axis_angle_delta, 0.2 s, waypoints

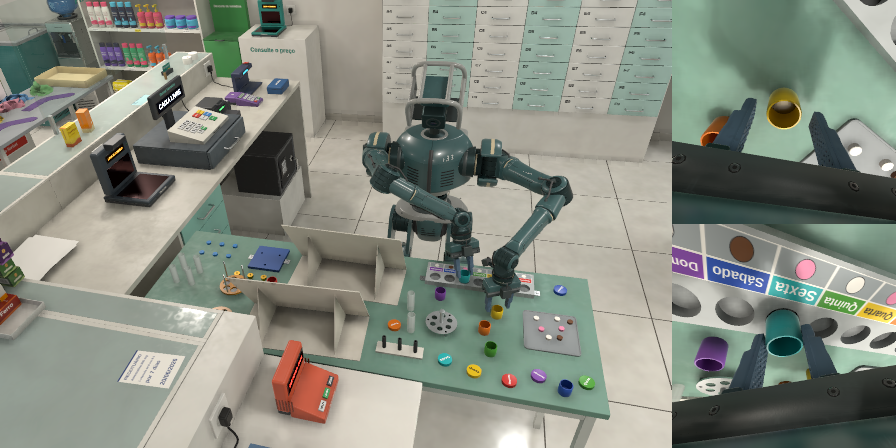R 383 162 52, 32 17 -93, -50 87 -1, 37. L 523 279 46, 0 1 -100, -42 91 1, 59. Base. Camera 1836 128 1335, -77 -23 -60, -25 97 -6

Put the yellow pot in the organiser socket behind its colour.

right position: 0.0 0.0 -0.8; rotation: 0.76 -0.53 -0.36 0.1; gripper: 3.1
left position: 0.0 0.0 -1.2; rotation: -0.15 -0.92 0.38 0.1
base: 0.0 0.0 0.0
